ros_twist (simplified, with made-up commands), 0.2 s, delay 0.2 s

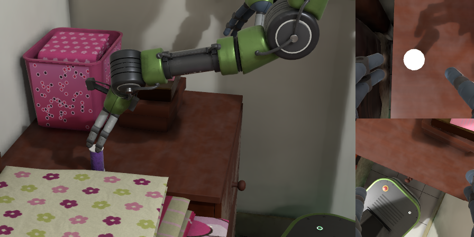R 380 14 264, 25 29 -92, 76 -65 1, 126, tips 0 -75 146, 12 74 147, -12 74 147. L 554 380 107, 40 13 -91, 32 -95 0, 80, tips 0 49 145, 12 -48 146, -12 -48 147. Camera -257 1325 798, 47 -75 -47, -84 -54 0

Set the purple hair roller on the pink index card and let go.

right_twist: {linear: {x: 0.000, y: 0.000, z: 0.000}, angular: {x: 0.00, y: 0.00, z: 0.00}}
right_gripper: {position: 0.126}
right_thumb: {thumb_x: 0.000, thumb_y: 0.000, thumb_z: 0.000}
right_index: {index_x: 0.000, index_y: 0.000, index_z: 0.000}
right_middle: {middle_x: 0.000, middle_y: 0.000, middle_z: 0.000}
left_twist: {linear: {x: 0.019, y: 0.012, z: -0.092}, angular: {x: 0.00, y: 0.00, z: 0.00}}
left_gripper: {position: 0.073}
left_thumb: {thumb_x: 0.000, thumb_y: -0.005, thumb_z: 0.000}
left_index: {index_x: 0.000, index_y: -0.001, index_z: 0.000}
left_middle: {middle_x: 0.000, middle_y: 0.000, middle_z: 0.000}
